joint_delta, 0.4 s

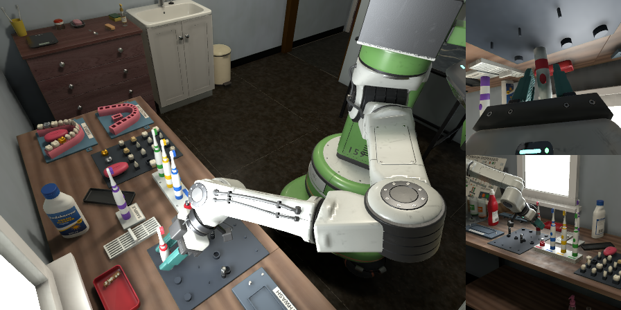R joints -23 96 107 110 -45 -50 -74, 824 -280 53, 57 -41 -71, 58 81 0, 37. Torso joints 209. Camera 1027 38 711, -61 -39 -68, -55 84 1

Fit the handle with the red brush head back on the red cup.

R500499500499501500500463
